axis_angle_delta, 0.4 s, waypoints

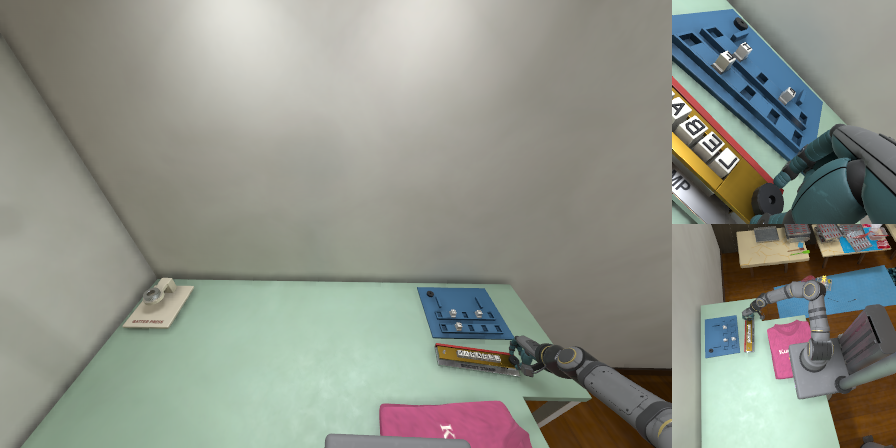R 385 -352 846, 0 0 -100, 99 -12 0, 18, tips 13 17 105, 13 57 105, 6 38 58. Base. Camera 27 161 1576, 81 3 -58, 3 -100 0

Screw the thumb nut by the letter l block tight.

position: 0.0 0.0 0.0; gripper: 0.8; thumb: -1.5 0.8 0.0; index: 1.4 -0.8 0.0; middle: 0.0 0.0 0.0
base: 0.0 0.0 0.0
